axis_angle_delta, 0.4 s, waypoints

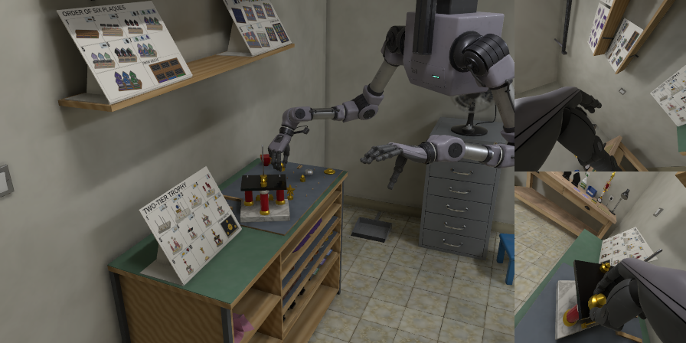R 485 -385 206, 1 2 -100, 83 56 2, 18, tips 14 30 124, 22 64 126, 5 62 125, -12 42 56, -28 40 51. L 420 286 427, 76 4 -65, -65 20 -73, 96, tips 15 12 123, 26 -105 124, 5 -106 125, -16 -106 122, -40 -102 103. Base. Camera 1111 1415 975, -25 -89 -38, -96 29 -4

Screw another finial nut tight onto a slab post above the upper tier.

right position: 1.1 0.6 -0.7; rotation: 0.00 0.01 1.00 5.0; gripper: 0.3; thumb: 0.4 2.8 -1.1; index: -0.1 -1.7 -0.6; middle: 0.0 -1.3 -0.5; ring: 0.0 0.0 0.0; little: 0.0 0.0 0.0
left position: 0.0 0.0 0.0; rotation: -0.75 0.22 -0.62 0.1
base: 0.0 0.0 0.0
